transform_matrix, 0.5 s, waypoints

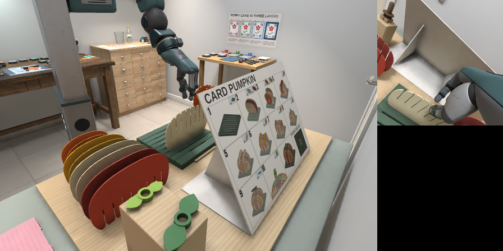R 158 -572 1020, 2 -7 -100, 14 -99 8, 2, tips 15 35 124, 16 59 126, 7 43 74. Base. Camera -196 -1074 1246, 51 72 -47, 82 -58 1
matrix: 0.991 0.135 0.016 0.158 0.136 -0.988 -0.074 -0.572 0.006 0.076 -0.997 1.020; gripper: 0.002; thumb: 0.015 0.035 0.124; index: 0.016 0.059 0.126; middle: 0.007 0.043 0.074
base: 0.000 0.000 0.000

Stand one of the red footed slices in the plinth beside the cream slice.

matrix: 0.991 0.135 0.016 0.158 0.135 -0.988 -0.074 -0.572 0.006 0.075 -0.997 1.020; index: 0.015 0.059 0.126; middle: 0.006 0.043 0.074
base: 0.030 0.000 0.004
